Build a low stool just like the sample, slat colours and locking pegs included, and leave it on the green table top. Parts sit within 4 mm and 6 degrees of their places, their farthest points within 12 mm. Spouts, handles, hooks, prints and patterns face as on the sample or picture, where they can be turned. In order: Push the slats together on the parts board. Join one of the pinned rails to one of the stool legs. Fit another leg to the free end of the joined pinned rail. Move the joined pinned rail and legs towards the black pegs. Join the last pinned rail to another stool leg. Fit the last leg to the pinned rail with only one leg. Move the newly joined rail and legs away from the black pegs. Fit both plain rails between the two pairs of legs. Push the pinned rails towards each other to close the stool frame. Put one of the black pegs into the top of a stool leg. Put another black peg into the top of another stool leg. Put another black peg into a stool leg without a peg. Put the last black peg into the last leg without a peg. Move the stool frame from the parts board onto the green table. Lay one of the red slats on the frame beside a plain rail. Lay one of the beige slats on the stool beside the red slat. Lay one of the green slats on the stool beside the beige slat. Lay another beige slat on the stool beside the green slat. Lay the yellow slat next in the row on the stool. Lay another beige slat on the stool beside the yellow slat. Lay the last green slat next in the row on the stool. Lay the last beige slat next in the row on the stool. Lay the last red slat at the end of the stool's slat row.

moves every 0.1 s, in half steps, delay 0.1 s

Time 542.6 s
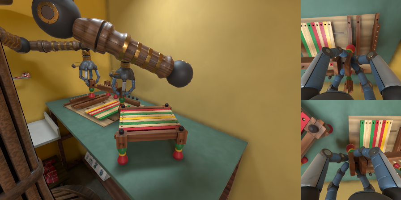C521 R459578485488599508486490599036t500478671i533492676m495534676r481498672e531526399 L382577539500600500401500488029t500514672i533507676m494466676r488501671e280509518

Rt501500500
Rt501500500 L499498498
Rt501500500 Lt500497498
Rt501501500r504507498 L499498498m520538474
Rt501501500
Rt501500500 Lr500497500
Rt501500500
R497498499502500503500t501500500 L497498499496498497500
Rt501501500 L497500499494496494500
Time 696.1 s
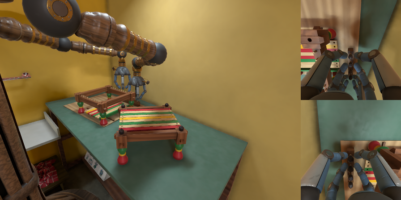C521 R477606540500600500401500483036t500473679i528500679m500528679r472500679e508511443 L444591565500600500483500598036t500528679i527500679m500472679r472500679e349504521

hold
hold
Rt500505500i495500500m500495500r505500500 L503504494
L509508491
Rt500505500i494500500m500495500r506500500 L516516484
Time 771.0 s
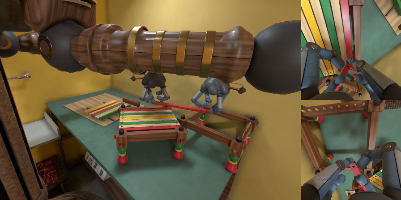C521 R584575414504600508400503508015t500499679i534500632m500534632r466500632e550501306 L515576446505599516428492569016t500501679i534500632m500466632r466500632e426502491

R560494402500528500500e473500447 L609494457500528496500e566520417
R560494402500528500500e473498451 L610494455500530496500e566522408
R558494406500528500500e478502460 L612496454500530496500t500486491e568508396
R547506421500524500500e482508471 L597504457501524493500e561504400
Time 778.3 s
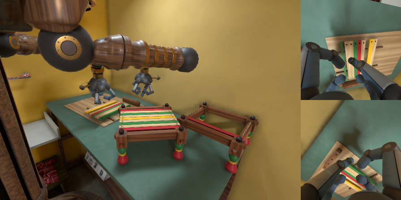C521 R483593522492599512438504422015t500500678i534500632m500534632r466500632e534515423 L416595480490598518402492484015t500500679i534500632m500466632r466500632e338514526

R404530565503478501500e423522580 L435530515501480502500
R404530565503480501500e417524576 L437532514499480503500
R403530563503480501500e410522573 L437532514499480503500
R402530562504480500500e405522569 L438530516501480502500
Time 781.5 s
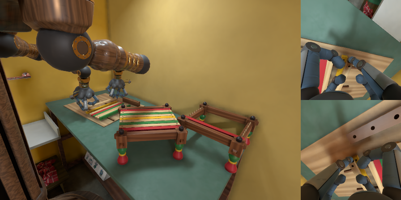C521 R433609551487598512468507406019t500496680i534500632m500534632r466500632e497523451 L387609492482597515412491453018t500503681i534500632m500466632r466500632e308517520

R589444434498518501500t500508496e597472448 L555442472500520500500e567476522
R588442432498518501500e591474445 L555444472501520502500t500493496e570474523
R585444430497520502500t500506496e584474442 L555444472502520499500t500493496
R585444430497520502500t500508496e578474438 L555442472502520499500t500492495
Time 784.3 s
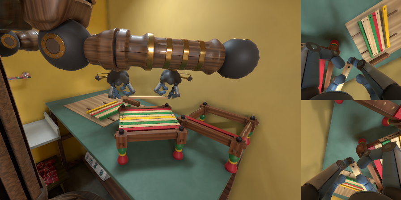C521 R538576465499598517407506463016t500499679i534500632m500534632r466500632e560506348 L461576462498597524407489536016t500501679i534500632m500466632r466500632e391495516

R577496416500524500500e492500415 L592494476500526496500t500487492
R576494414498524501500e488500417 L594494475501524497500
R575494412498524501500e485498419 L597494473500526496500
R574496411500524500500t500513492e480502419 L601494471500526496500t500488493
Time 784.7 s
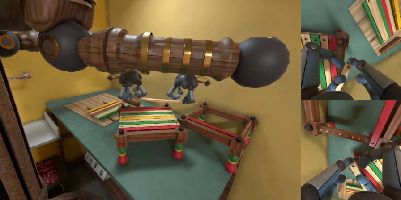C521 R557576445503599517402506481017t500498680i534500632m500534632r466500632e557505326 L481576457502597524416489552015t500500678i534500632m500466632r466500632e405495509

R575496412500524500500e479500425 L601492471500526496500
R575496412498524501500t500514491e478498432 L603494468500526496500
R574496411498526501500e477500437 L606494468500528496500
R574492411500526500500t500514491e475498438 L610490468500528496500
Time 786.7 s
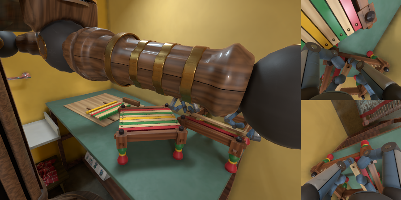C521 R609584384512599512409506540015t500500679i534500632m500534632r466500632e540509290 L554584437516597518461489591014t500499679i534500632m500466632r466500632e445505463

R496506509t500512492 L501502490
R498514513 L501510490
R499514514 L501512490
R498510513 L502510492
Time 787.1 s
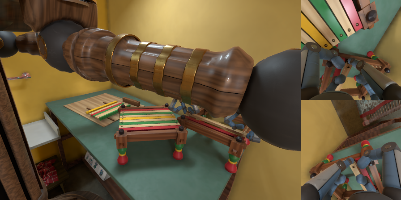C521 R610587385512599512409506540015t500500679i534500632m500534632r466500632e541511291 L554586437516597518461489591014t500499678i534500632m500466632r466500632e445506463

R496510509 L502508492t500489493
R493510508t500511493 L501506490
Rt500511493 L501504490
R495502507 L501500490
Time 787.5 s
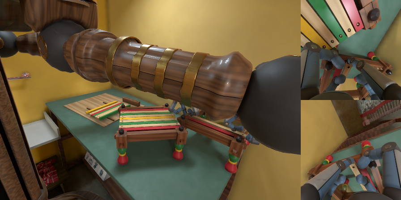C521 R610588385512599512409506540014t500500678i534500632m500534632r466500632e541512291 L554589438516597518461489591015t500500678i534500632m500466632r466500632e445507462

hold
hold
R495502507 L500500491
R498504505 L496502493
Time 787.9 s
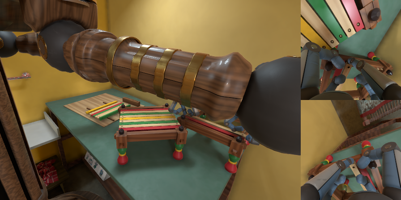C521 R610589385512599512409506540014t500501678i534500632m500534632r466500632e541512291 L554589438516597518461489591014t500500678i534500632m500466632r466500632e445508463

R510504494t500510494 L486500503
R519500485 L476496514t500490494
R518488483t500505497e502496503 L476488518
R513478486t500496503e506486506 L482478512t500503502
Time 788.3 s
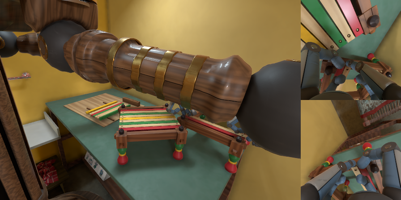C521 R613589382511599512408506540005t500510673i534500632m500534632r466500632e541512291 L551589440517597518461490592004t500489672i534500632m500466632r466500632e442507468

R499468498t500491505 L497468499t500509506
R484466513t500491505 L512466484t500510506e514486472
R469476526 L527476471e527490446
R459494534 L535494464e531504432
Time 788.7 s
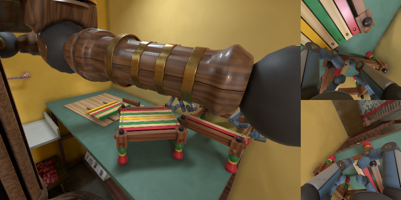C521 R611583385512599512408506540014t500501678i534500632m500534632r466500632e541509291 L553583438517597517461490592014t500499678i534500632m500466632r466500632e444504465

R474506524 L522508474e520508450
R490514508 L504514491
R497514502 L498514501
R494518501 L496518500
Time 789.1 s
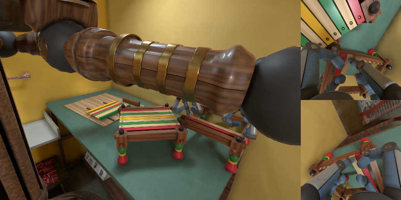C521 R608585388512599512409506540014t500501678i534500632m500534632r466500632e542510292 L557585435517597518461490591014t500499678i534500632m500466632r466500632e447506459

hold
R496518500 L496514497t500502501
Rt500499501
Lt500503502
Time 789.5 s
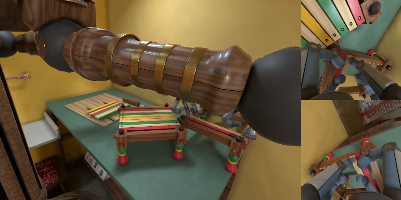C521 R608585388513598512409507540013t500502678i534500632m500534632r466500632e542510292 L557585435517597518461490591013t500498677i534500632m500466632r466500632e447506459

R494514501t500497502 L498510497t500504503
R494502501 L498498497
R491486505t500496502 L493484499499500498500
R482466521501494502500 L471462509499494498500t500505502
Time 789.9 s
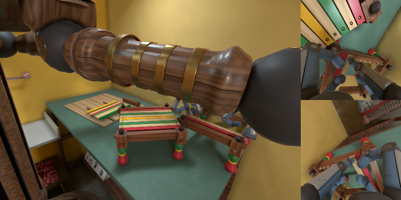C521 R608584388512599512408506540015t500500679i534500632m500534632r466500632e542510292 L557584434517597518461490592016t500501680i534500632m500466632r466500632e447506460

R467450544500486500500t500499500e514474522 L443448520500486500500t500502501
R448462568497476499500t500501499e525480541 L410464532500480500500t500499499
R437486588497470502500e532496553 L388490537500474500500e448488588
R432504600497466502500t500501500e535506567 L382506538499470503500t500498498e443496582
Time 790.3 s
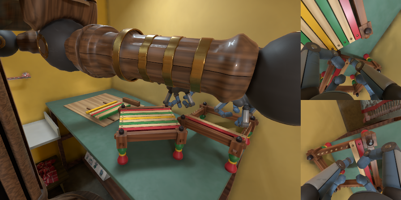C521 R597578402509599512403506524016t500499679i534500632m500534632r466500632e546506299 L539578441516597520448491585016t500501679i534500632m500466632r466500632e437500478

R433504601498466501500e534502570 L385504536499470503500e448492570
R432504600498466501500e533502576 L388506533499470503500e445498565
R428500597498466501500e531504581 L390504532500470504500e447500557
R427498598498468501500e530502586 L393502530500472504500e449500552
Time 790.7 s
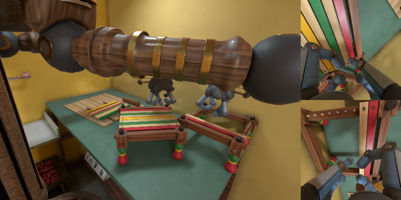C521 R583579425505599512400505497015t500500679i534500632m500534632r466500632e553505315 L515579449511597523430491571015t500500678i534500632m500466632r466500632e423498494

R425502599498470501500e527504593 L397504528500472504500e447500548
R425502599498470501500e522510593 L401504528499472503500e452498541
R427502598498468501500e519506599 L405504528501472502500
R426502596498470501500e514502600 L409504526502472503500
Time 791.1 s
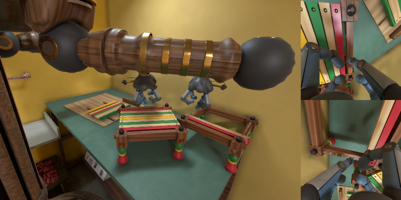C521 R566580448502599510404504473015t500500679i534500632m500534632r466500632e558505336 L493580455506597525417491554015t500500678i534500632m500466632r466500632e410498505

R423502596498470501500e509506603 L411504525500474504500
R422500594500470500500e504508601 L414502523499474503500
R419504593500472500500e498510607 L414506523499474503500
R418508591499472498500e492510612 L418510521500474504500
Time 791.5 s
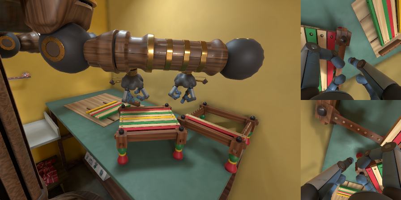C521 R549581469499600509413503452015t500500679i534500632m500534632r466500632e559506359 L474581461500597526408490537015t500500678i534500632m500466632r466500632e398498513

R414512589499472498500e486510611 L418514518500474504500
R413516585500472500500e481514605 L420518517501476502500
R412516584500472500500e475516603 L424518515501476502500
R408520581499472498500e469516604 L424520512499476503500
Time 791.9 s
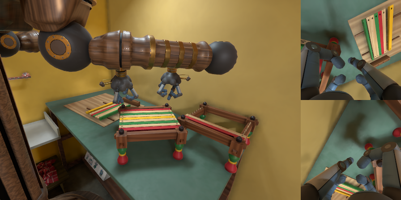C521 R530584489498600507425503433015t500500679i534500632m500534632r466500632e555507383 L456585465494596526402489518015t500500678i534500632m500466632r466500632e387499518

R406524578499474498500e463516603 L426526511499476503500
R406524573499474498500e460516596 L428528510501476502500
R404530570500474500500e454518594 L429532508501478502500
R403532568500474500500 L431534508501478502500
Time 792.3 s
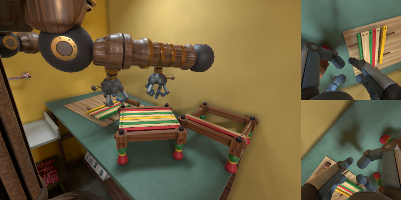C521 R510591506497600504441502419015t500500679i534500632m500534632r466500632e546510405 L440591468488596524401488500015t500500678i534500632m500466632r466500632e376504522

R402532566499474498500 L433534507499478503500
R401534564501476497500e435526589 L433536507499478503500
R401534564501476497500e430518585 L434534509501478502500
R400534563500474500500e423520584 L436534508500478500500
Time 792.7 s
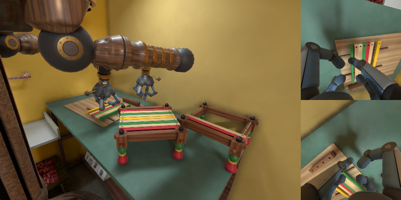C521 R488599521498600502458501409015t500500679i534500632m500534632r466500632e532515425 L425600470483596522402487483015t500500678i534500632m500466632r466500632e364510525

R399534561500474500500e417524581 L439536509500478500500
R398532559501476497500e410522577 L442534512499480503500
R400532558501476497500e406518570 L444534511499480503500
R407530552502478499500e409520562 L449530510500480500500
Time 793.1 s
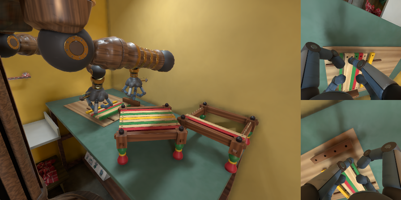C521 R465607535498600500477500403015t500500679i534500632m500534632r466500632e513519443 L412608472479596518406486468015t500500678i534500632m500466632r466500632e351515526

R420526545502482499500e415518549 L456526508500484500500
R442518532502486499500 L471518505501488502500
R466510517502492499500 L483510503501492502500
R487502505 L494504501
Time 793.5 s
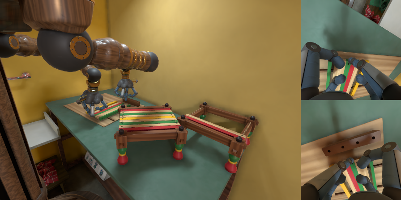C521 R451612543499600499487499401015t500500679i534500632m500534632r466500632e498522451 L405612474477596516410486458015t500500678i534500632m500466632r466500632e343518526

R497498499503500501500
hold
hold
R501506497 L499504498
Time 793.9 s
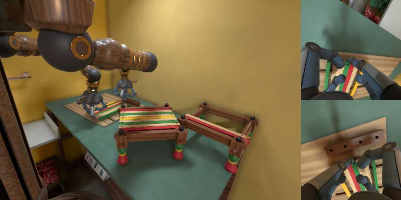C521 R451612543499600500487500401015t500500679i534500632m500534632r466500632e498522451 L404612474477596516410486458015t500500678i534500632m500466632r466500632e343518526

R503516496 L498512501501502502500
R502526495 L498520501
R502530495 L500526500
R500528496 L502526499
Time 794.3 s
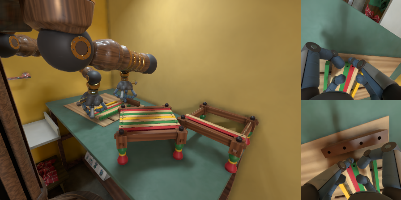C521 R451617543499600500487500401015t500500679i534500632m500534632r466500632e497525451 L404617475476596517410485459015t500500678i534500632m500466632r466500632e343521525

R500520496 L502520499
R498508492 L504508503
R496500489e500498500 L506500506
R492498486 L507498508
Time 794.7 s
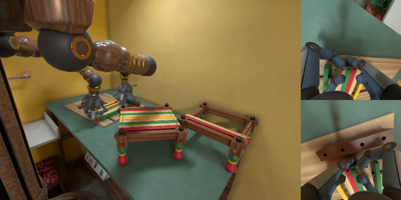C521 R451620542499600501487500401015t500500679i534500632m500534632r466500632e497526450 L405620476476596517410485459015t500500678i534500632m500466632r466500632e343522525

R492498486 L508498510
R494498490 L507498508
R495498491t500499500 L506498503t500499500
hold
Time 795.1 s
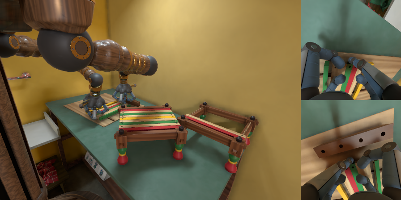C521 R449620540499600501487501401017t500497680i534500632m500534632r466500632e499526450 L406620478476596516410485459018t500503680i534500632m500466632r466500632e343522525

R497500495501500502500
Rt500504498 Lt500496498
Rt500505497 Lt500495498
R500498496 L500498500
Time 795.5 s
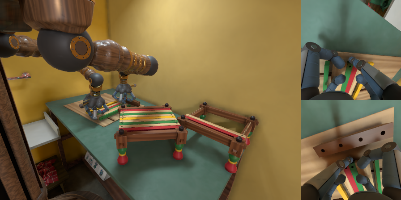C521 R449620540499600501487501401018t500497680i534500632m500534632r466500632e499526450 L406620478476596516410485459018t500503680i534500632m500466632r466500632e343522525

R500484496t500505497 L501486502t500495497
R502468492500502500500t500506497 L503470501t500497498e502478503
R520450482500506500500 L510452494502506499500e514468504
R540438469498510501500t500507496 L523440487502510499500t500494496e525464504
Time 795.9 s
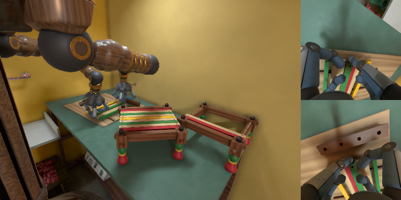C521 R451614539499600502485501401017t500498680i534500632m500534632r466500632e503523448 L407614478477596517409485461019t500504681i534500632m500466632r466500632e344517526

R563434453498514501500t500507496e568466462 L538436481501514502500t500492496
R582438441499518503500t500507496e582468450 L546436476501520502500t500492495
R590438436498522501500e583470440 L551436476500522500500t500492495
R589438434498522501500t500508496e579470436 L552438478500522500500t500491495
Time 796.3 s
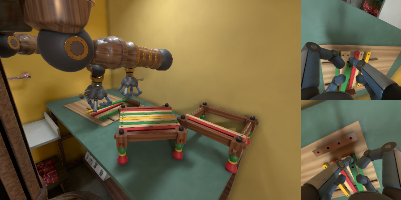C521 R468600528499600502472502404017t500498680i534500632m500534632r466500632e521515437 L416600473479596520405485473017t500502679i534500632m500466632r466500632e355510526

R587440433498522501500e571474435 L553440480502522499500
R587444431497522502500t500509495e567476431 L555442479502522499500
R588448428497522502500e564476426 L557448480500524500500
R590452427498522501500e558476427 L560454480500524500500t500492495
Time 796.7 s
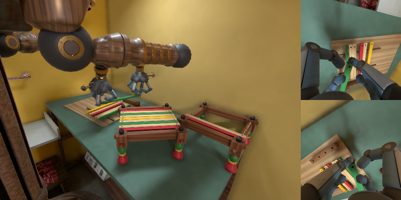C521 R489588514499600503456502410016t500498680i534500632m500534632r466500632e538509420 L427588469483596523402485490016t500501679i534500632m500466632r466500632e367502524

R589460425497524502500t500509495e553480422 L563458481502524499500t500491495
R588464424497524502500t500509494e551484414 L564462480502524499500
R589472421498524501500t500510494e545488416 L567470481502524499500t500491495
R589476418497524499500e542490410 L568476483501526497500
